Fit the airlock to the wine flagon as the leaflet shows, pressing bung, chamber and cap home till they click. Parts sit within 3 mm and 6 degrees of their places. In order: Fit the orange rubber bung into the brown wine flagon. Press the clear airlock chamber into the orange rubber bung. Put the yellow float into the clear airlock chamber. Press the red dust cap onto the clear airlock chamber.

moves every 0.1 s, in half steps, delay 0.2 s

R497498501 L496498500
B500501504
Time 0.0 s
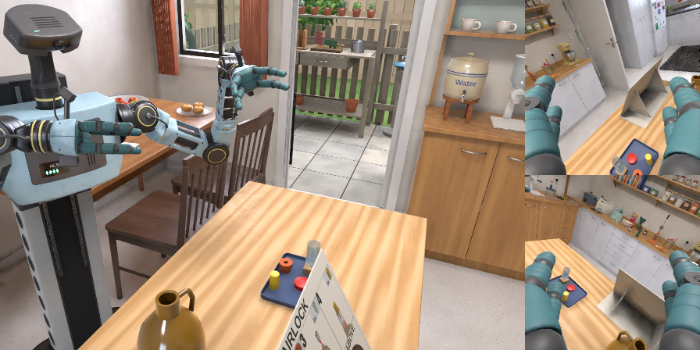C525 R437569429598507516517460410112t519434631i519566631m481566631r481434631e346630406 L498561501539507408412532465112t519566631i519434631m481434631r481566631e459629571

B501505515
R497500501 B502510529
B503514543
B504518555
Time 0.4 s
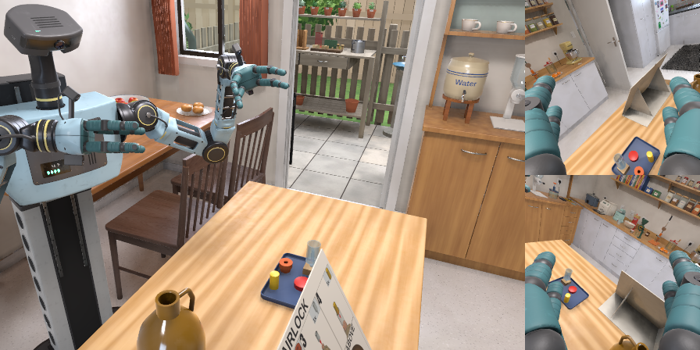C525 R440569432598507519520460410112t519434631i519566631m481566631r481434631e348630407 L498561506541507409413532463112t519566631i519434631m481434631r481566631e459629574

L501500506 B505522565
R498498503 B505524571
B505524574
B504524573
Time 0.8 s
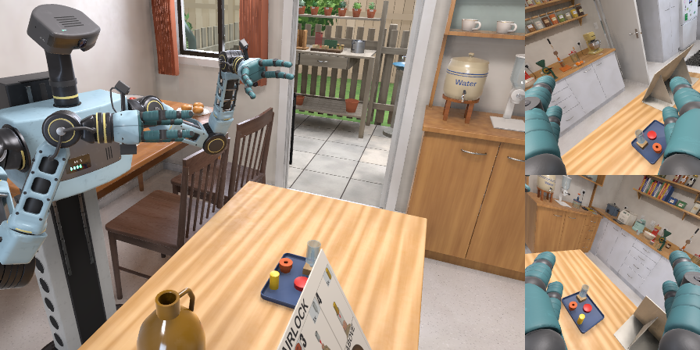C525 R463569457592507538537460416112t519434631i519566631m481566631r481434631e379630414 L506561541558507419422531446112t519566631i519434631m481434631r481566631e452629601

B504523570
B504521563
B504518554
B503514542
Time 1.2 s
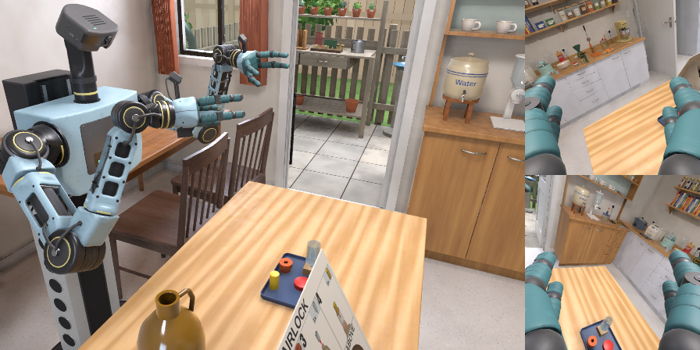C525 R479569484584507554552460425112t519434631i519566631m481566631r481434631e402630424 L505561575572507431433531433112t519566631i519434631m481434631r481566631e443629620

B502509528
B501504513
hold
hold
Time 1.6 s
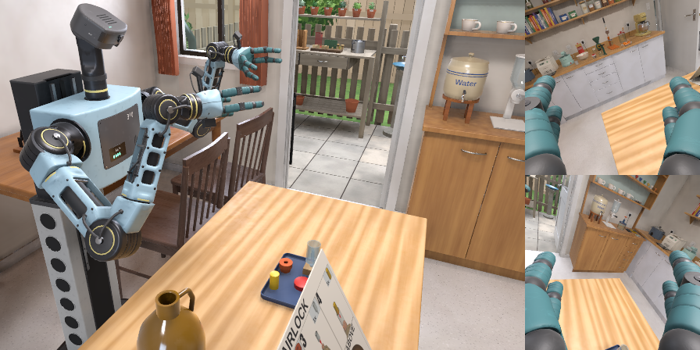C525 R486569502577507563560460431112t519434631i519566631m481566631r481434631e419630436 L502561595580507440441531425112t519566631i519434631m481434631r481566631e434629636

hold
hold
hold
hold
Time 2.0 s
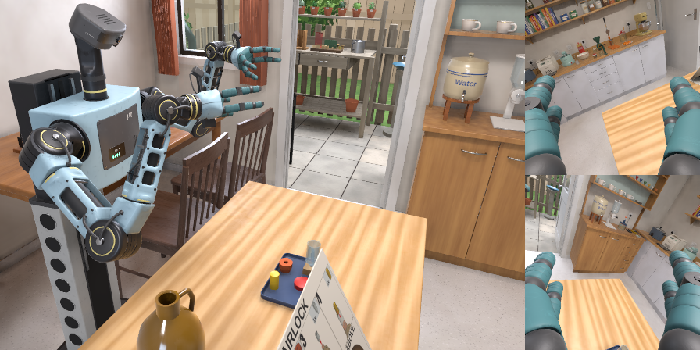C525 R486569501577507563560460431112t519434631i519566631m481566631r481434631e419630436 L502561594580507440441532426112t519566631i519434631m481434631r481566631e434629635

hold
R507508488501502503500t500503500i500497500m500497500r500503500
R522522481500502504500t500512500i500488500m500488500r500512500
R536546473499504509500
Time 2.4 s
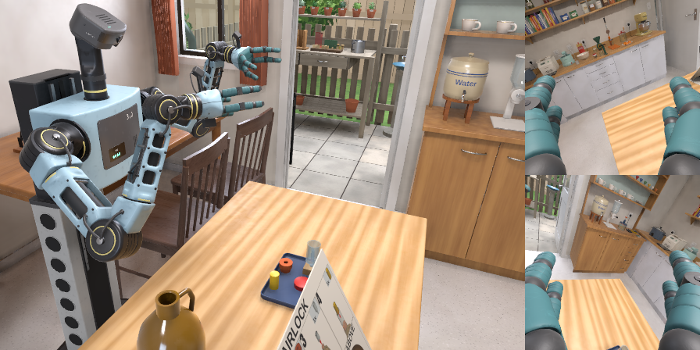C525 R486569501577507563560460431112t519434631i519566631m481566631r481434631e419630436 L502561594580507440441531426112t519566631i519434631m481434631r481566631e434629635

R542568467500506512500t500511500i500489500m500489500r500511500
R547588463500510519500t500511499i500490499m500490499r500510499
R549602463500512523500t500511500i500489500m500489500r500511500
R549612463499514528500t500511500i500489500m500489500r500511500
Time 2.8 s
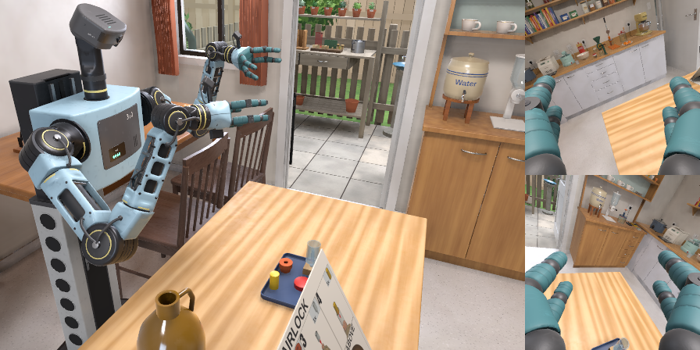C525 R492577497578512561561463430090t519447631i519553632m481553632r481447632e416633435 L502561594580507440441531426112t519566631i519434631m481434631r481566631e434629635

R548618464498516529500t500512500i500488500m500488500r500512500
R546620468500516531500t500505500i500489500m500489500r500511500
R545620469499516532500t500505500i500496500m500496500r500504500
R542622470499518535500t500503500i500495500m500495500r500505500
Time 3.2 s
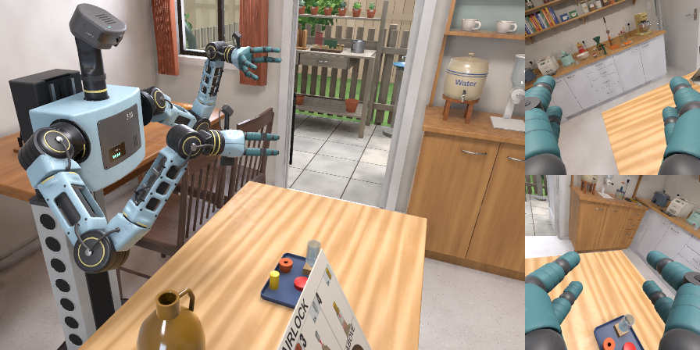C525 R502599490580526554560474424061t519462631i519539631m481539631r481461631e410639435 L502561594580507440441531426112t519566631i519434631m481434631r481566631e434629635

R541622472499518535500t500507499i500493499m500493499r500507499
R539624472499518535500t500502500i500497500m500497500r500503500
R536624476499518532500t500506500i500491499m500491499r500509499
R535626475499516532500t500498500i500501500m500501500r500498500
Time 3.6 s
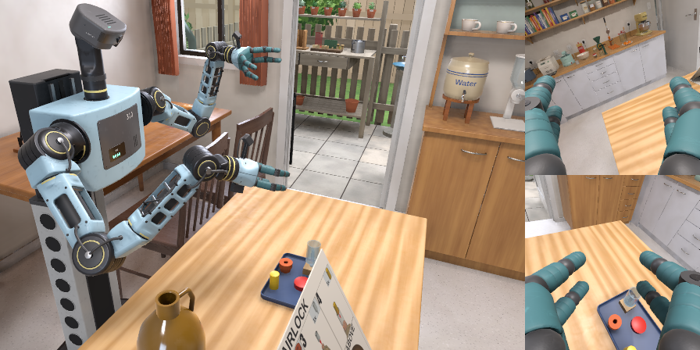C525 R509618486578540547557484419051t519467631i519534631m481534631r481466631e409641436 L502561594580507440441531426112t519566631i519434631m481434631r481566631e434629635

R531626477500516531500t500498500i500502500m500502500r500498500
R528626478499514528500
R526624481498514525500
R521616485499512521500
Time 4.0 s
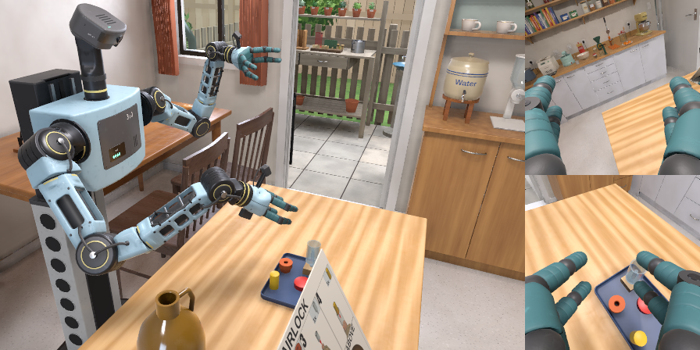C525 R516639482574554540551494414050t519466631i519533631m481533631r481467631e409643439 L502561594580507440441531426112t519566631i519434631m481434631r481566631e434629635

R515602488499510516500
R508580491498506511500
R503558495
R499534497
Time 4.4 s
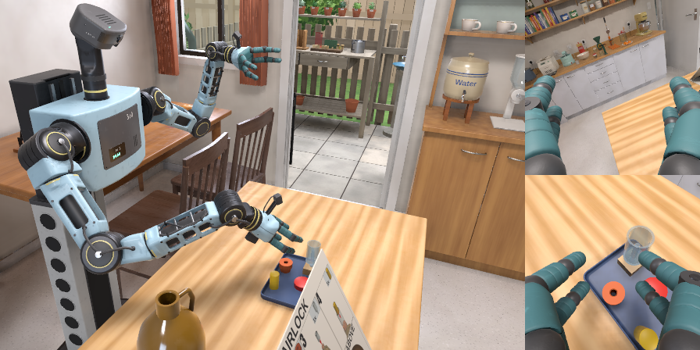C525 R520661479569564535546500411052t519466631i519534631m481534631r481466631e409645443 L502561594580507440441531426112t519566631i519434631m481434631r481566631e434629635

hold
hold
hold
hold
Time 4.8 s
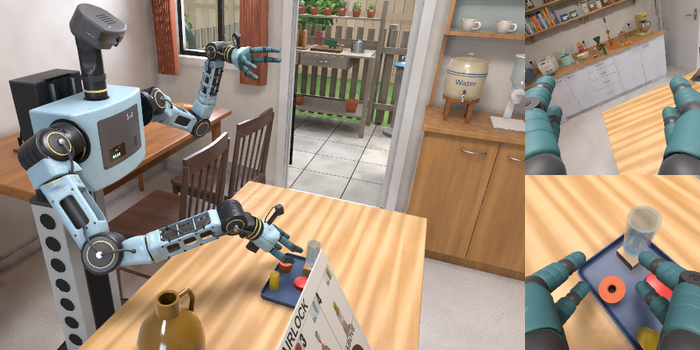C525 R520665479568564535546499411052t519466631i519534631m481534631r481466631e409646444 L502561594580507440441531426112t519566631i519434631m481434631r481566631e434629635

hold
hold
R497496498
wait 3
R500510500
R503520502
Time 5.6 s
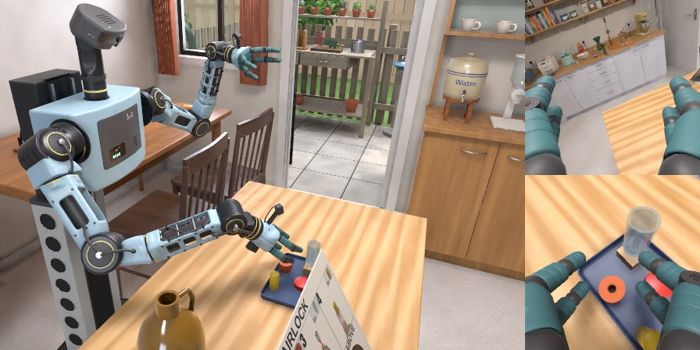C525 R520665479568564535546499411052t519466631i519534631m481534631r481466631e409646444 L502561594580507440441531426112t519566631i519434631m481434631r481566631e434629635

R505534503
R503540502
R500538500e499502502
R498530499
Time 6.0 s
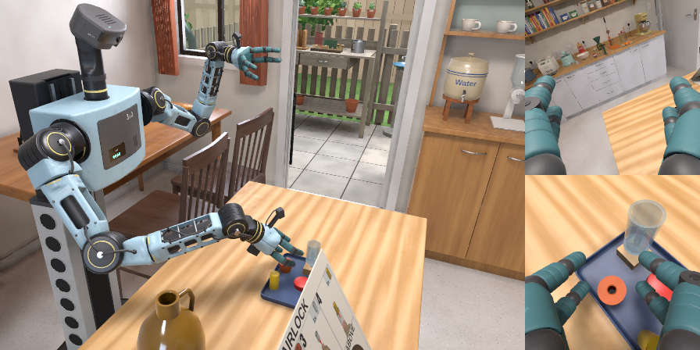C525 R521669479568565535546500411052t519466631i519534631m481534631r481466631e409646445 L502561594580507440441531426112t519566631i519434631m481434631r481566631e434629635

R497518498
hold
hold
Rt500506500i500494500m500494500r500506500
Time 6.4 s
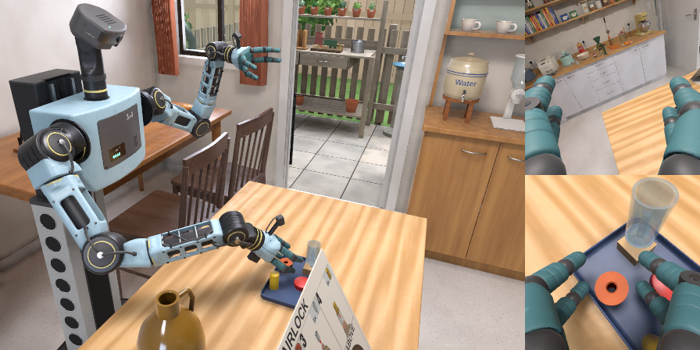C525 R521674479568564535546499411052t519466631i519534631m481534631r481466631e408647445 L502561594580507440441531426112t519566631i519434631m481434631r481566631e434629635

Rt500512500i500488500m500488500r500512500
Rt500509500i500491500m500491500r500509500
Rt500507499i500489498m500489498r500511498
Rt500515495i500476492m500476492r500524492
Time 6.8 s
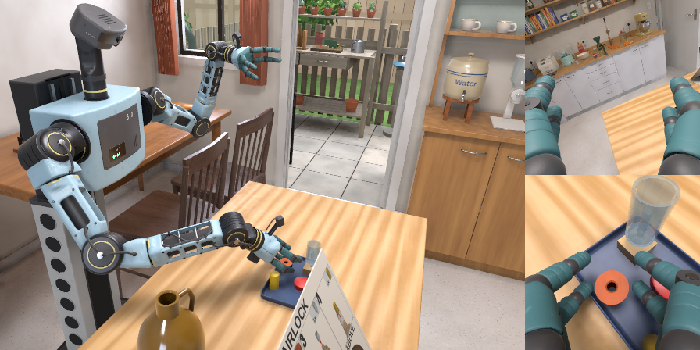C525 R521674479568564535546499411036t519475631i519526631m481526631r481474631e408647445 L502561594580507440441531426112t519566631i519434631m481434631r481566631e434629635

Rt500522491i500466484m500465484r500535484
Rt500517493i500474488m500468486r500531486
Rt500491504i500514505m500498500r500502500
Rm500498501r500502501
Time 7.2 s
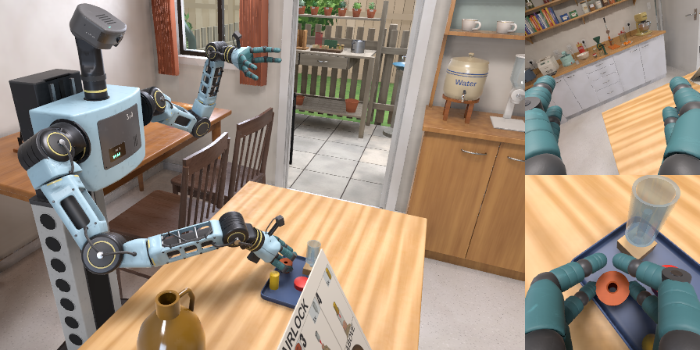C525 R521674479568564535546499411000t519491625i519502623m481523631r481477631e408647445 L502561594580507440441531426112t519566631i519434631m481434631r481566631e434629635

hold
Rm500496500r500504500
hold
Ri500502501m500495499r500505499
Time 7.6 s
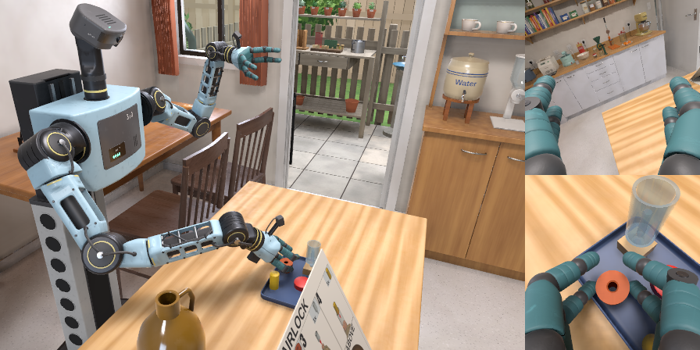C525 R521674479568564535546499411024t519479631i519519630m481525632r481475632e408647445 L502561594580507440441531426112t519566631i519434631m481434631r481566631e434629635

Rm500494499r500506499
hold
R498492499m500493498r500507498
R498478499
R498456496502502501500m500492498r500508498
R493434493502506501500
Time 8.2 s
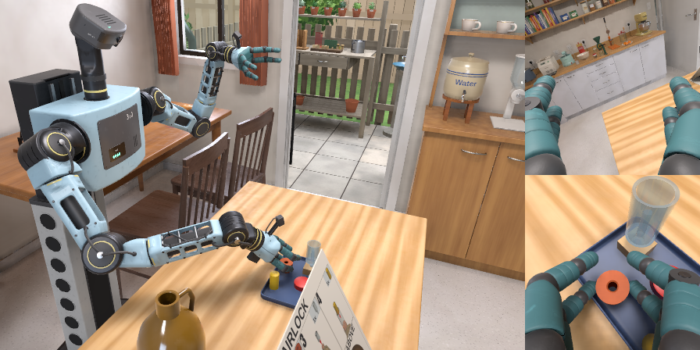C525 R521673479568564535546499411028t519478631i519522631m481525632r481476632e408647445 L502561594580507440441531426112t519566631i519434631m481434631r481566631e434629635

R484412480500512500500m500491498r500508498
R473398464500516500500r500509498
R463392446500520500500m500491497
R454392431500524500500m500490497r500510497
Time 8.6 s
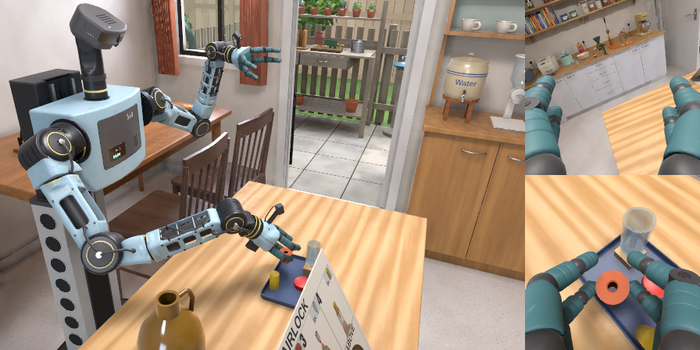C525 R519660477570565531541500409028t519478631i519522631m481524632r481476632e408645442 L502561594580507440441531426112t519566631i519434631m481434631r481566631e434629635

R447398419500528500500
R442404412500530500500m500490497r500511497
R438412407500532500500m500489497
R435418405500534500500r500511497e473480452
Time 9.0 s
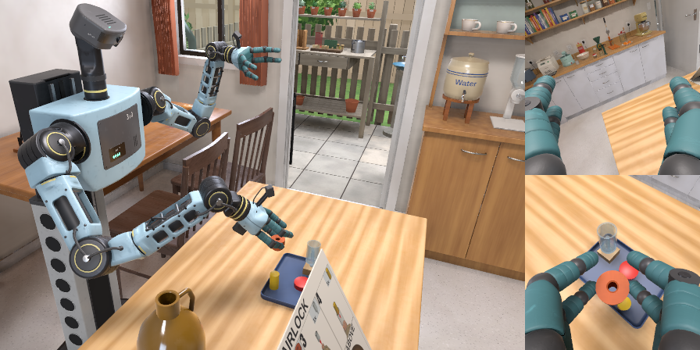C525 R511642464574564520526500404028t519478631i519522631m481524631r481476631e405643436 L502561594580507440441531426112t519566631i519434631m481434631r481566631e434629635

R432426401500534500500m500488497r500512497
R432430398500536500500
R431434395499536502500
R429438394499536502500m500487496r500513496
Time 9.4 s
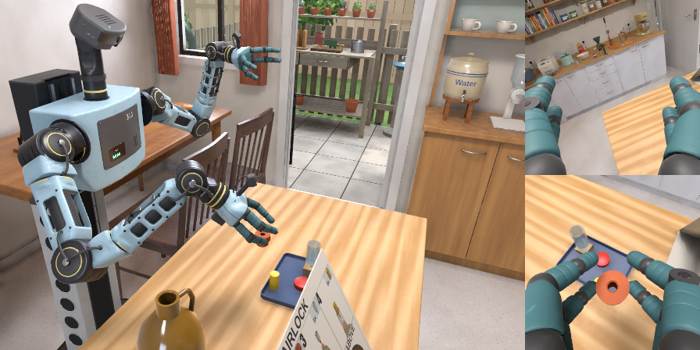C525 R502631450576564507510500400028t519478631i519522631m481524631r481476631e401641430 L502561594580507440441531426112t519566631i519434631m481434631r481566631e434629635

R428442393499536502500
R426446392502536501500r500514496
R427448391502536501500m500486496
R425454389499536502500r500514496
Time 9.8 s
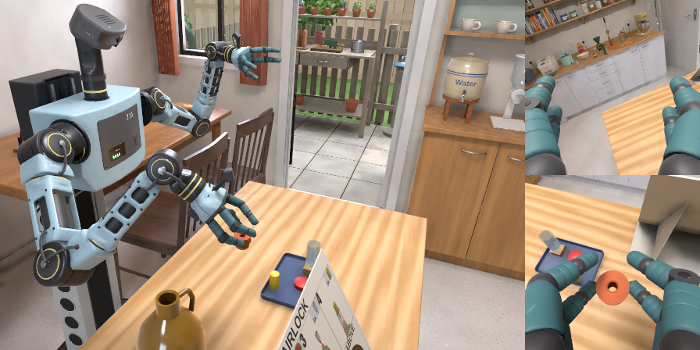C525 R489619429576564490487500401028t519478631i519522631m481524631r481476631e394638422 L502561594580507440441531426112t519566631i519434631m481434631r481566631e434629635

R425460387499534502500m500485496r500515496e456476468
R423464386499532502500
R422472387500530500500
R422480387499528502500m500484495r500516495
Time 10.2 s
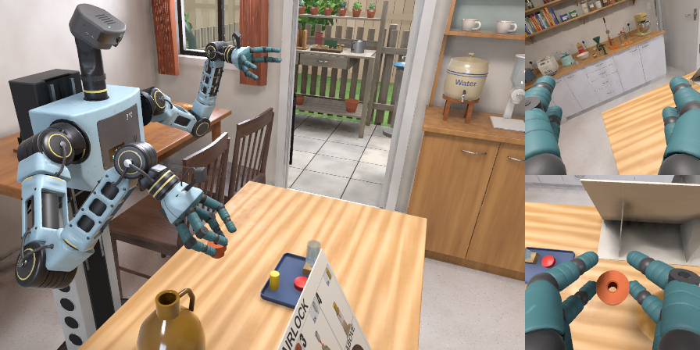C525 R478613413573564477470500405028t519478631i519522631m481524631r481476631e389635418 L502561594580507440441531426112t519566631i519434631m481434631r481566631e434629635

R428494396499522502500
R437506409499518502500
R450518429499514502500m500483495r500517495
R466524453
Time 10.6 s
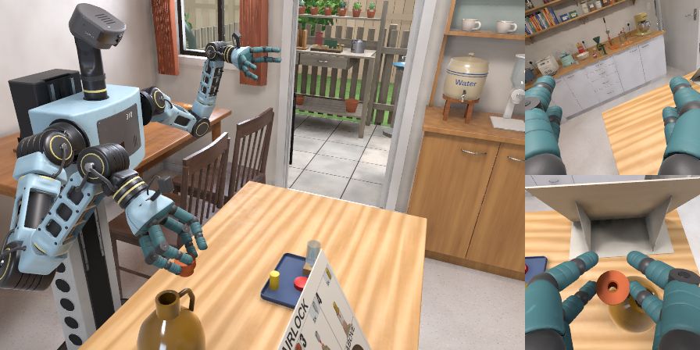C525 R465611393569565467456501410028t519478631i519522631m481524631r481476631e379634415 L502561594580507440441532426112t519566631i519434631m481434631r481566631e434629635

R479522473
R490514486500504500500m500482495
R496504495r500518495
Rm500481494r500518494
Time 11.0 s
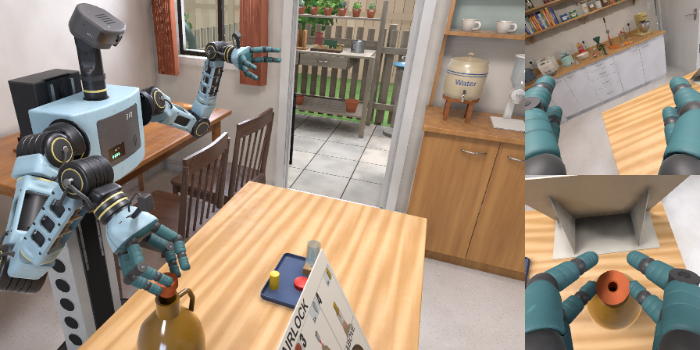C525 R460614386567565464452500412028t519478631i519522631m481524631r481476631e376637417 L502561594580507440441532426112t519566631i519434631m481434631r481566631e434629635

hold
Rr500519494
hold
Rm500480494
Rm500480493r500520494
R498500503
Rr500520493
Rm500479493
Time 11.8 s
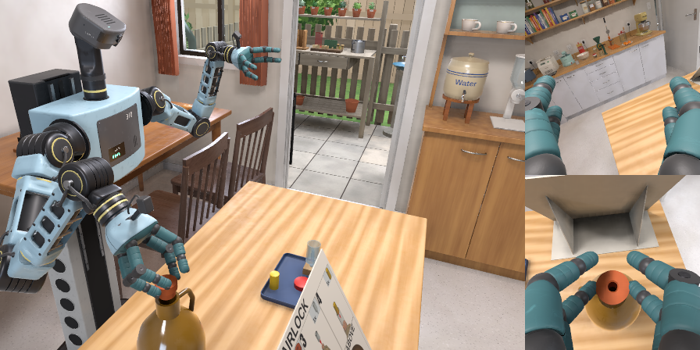C525 R461614386567565463451500413028t519478631i519522631m481524631r481476631e376637417 L502561594580507440441532426112t519566631i519434631m481434631r481566631e434629635

Rr500521493
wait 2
R498500499m500478492r500522492
R498504499
R498510499
R497512501m500477492
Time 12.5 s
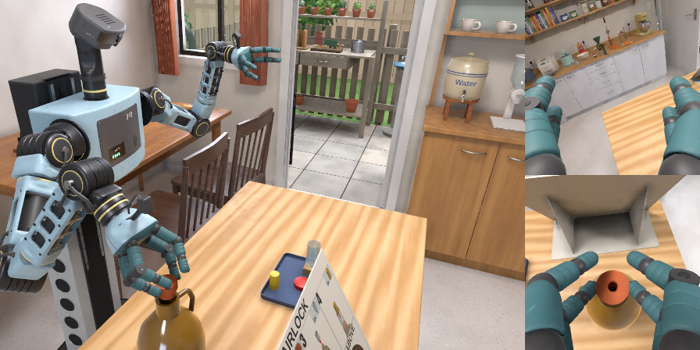C525 R461615386567565463451500413028t519478631i519522631m481524631r481476631e376637417 L502561594580507440441532426112t519566631i519434631m481434631r481566631e434629635

R497514501r500523492
R497512501
R497514501m500476491
R497514501r500523491
